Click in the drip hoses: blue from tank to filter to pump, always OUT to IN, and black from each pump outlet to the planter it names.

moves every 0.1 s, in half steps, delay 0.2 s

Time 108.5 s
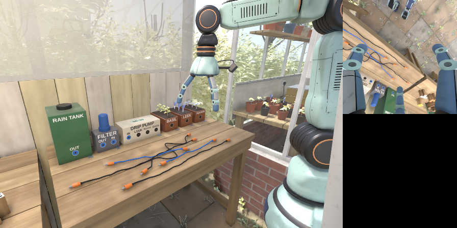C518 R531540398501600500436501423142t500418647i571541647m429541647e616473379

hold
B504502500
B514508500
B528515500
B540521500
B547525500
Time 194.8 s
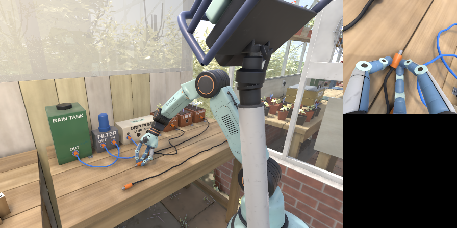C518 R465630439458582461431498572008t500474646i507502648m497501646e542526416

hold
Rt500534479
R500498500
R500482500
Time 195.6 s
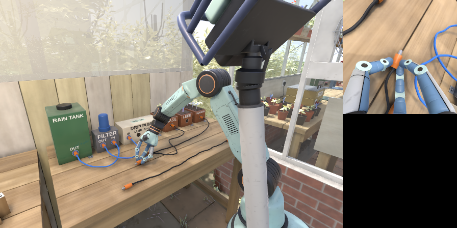C518 R465624440458582461431498572007t500476645i506502648m497502646e545524414

R550476584507548481500t500528485i461479461m535480464
R549490580508556479500t500531482i458478455m537478458
R545494572510560481500t500534479i456477449m540477452
R540498563511562485500
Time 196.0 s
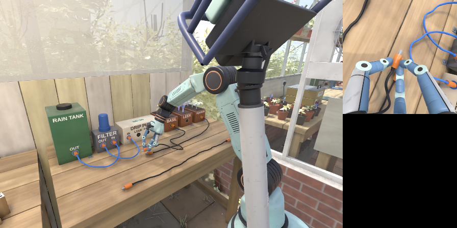C518 R474616455458587473448502585007t500475645i507502648m497502646e550521413

R537498560512562489500
R537498560512562495500
R537498560513562499500
R537498560514562501500
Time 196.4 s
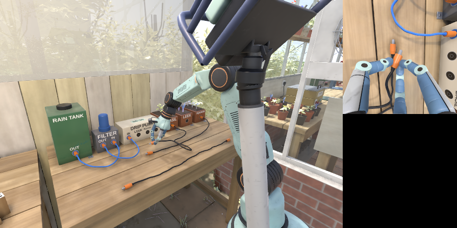C518 R484616472462593501497498600007t500476645i506502648m497502646e555518408

R537498563514562504500
R535500567514560509500
R532504573515558514500
R520514581515556517500
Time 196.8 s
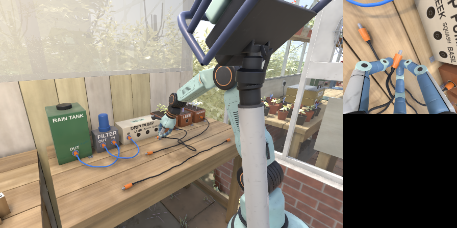C518 R492615487467590527542489590007t500476645i506502648m497502646e557516407

R505520584515550517500
R487524567511532512500
R476524545507516508500
R478518527
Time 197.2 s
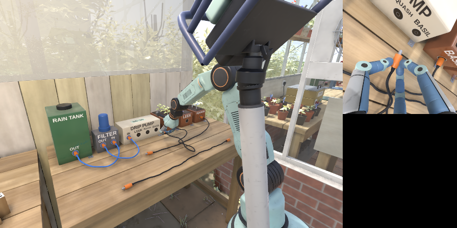C518 R496617503471584546572488568007t500476645i506502648m497502646e555519411

R488510516t500529484i460479458m536479461
R495504507t500524488i464481467m531482470
hold
hold
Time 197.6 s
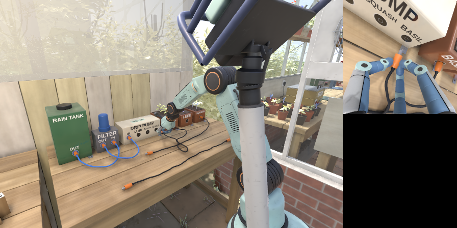C518 R492621510471582550578489562007t500476645i507502648m497502646e551523417

hold
R494500505503500500500
R486500512504502502500
R483500517503502503500
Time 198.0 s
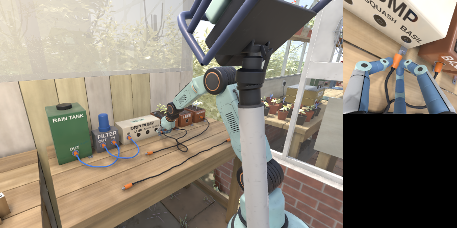C518 R491621510471581551577488562007t500475645i507502648m497502646e550523417

R483500520
R486498518
R489500512
R492500509
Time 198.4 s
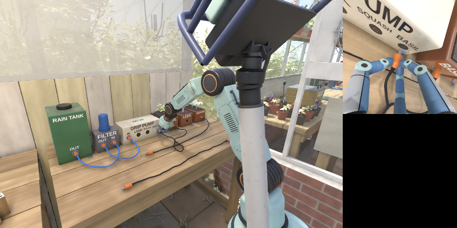C518 R487621514471580552578488561007t500475645i507502648m497502646e548525420

R492500509
R491500511
R491500511
Rt500528485i461479461m535480464
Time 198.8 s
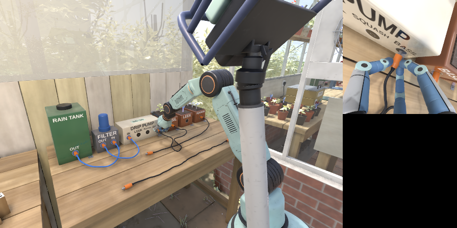C518 R486621516471580552578488561007t500475645i506502648m497502646e547526421

Rt500531482i459478455m538478457
Rt500534479i457476449m540477451
Rm540477452
R495500507501500502500
R492500509500500503500
R492500512497500505500
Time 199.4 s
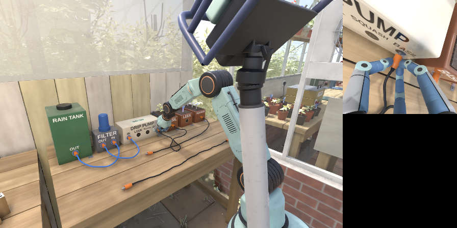C518 R486621517471580552578488561007t500476645i505502648m497502646e547527422

R492502515494500511500
R490502516491500514500
R489502518489500518500
R490504519487502519500
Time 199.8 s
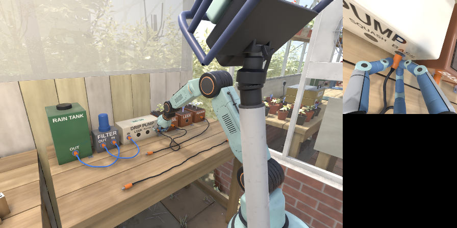C518 R485621518467581549578495562007t500476645i505502647m496502646e547528424

R492504521484502522500
R492506518484500522500
R492504515492500515500
hold
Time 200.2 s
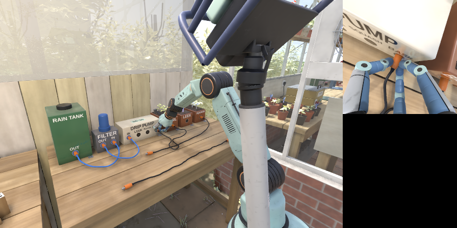C518 R485622519456581539578513562006t500476645i505502647m496502646e549529427

hold
hold
R495502507
R500500503
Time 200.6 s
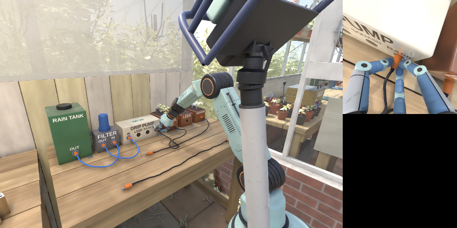C518 R485622519452580537577518562007t500476645i505502647m496502646e549530428

R502500499
R505500496
R505500496
Rt500531482i459478455m538478458
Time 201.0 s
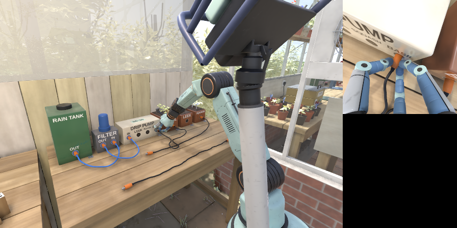C518 R485622519452579538577518561007t500476645i506502648m497502646e550529427

Rt500534479i457477449m540477452
hold
Rt500517492i468483470m529483473
Rt500481499i501502499m496502500
Rt500479498
Rt500479498
Rt500494501
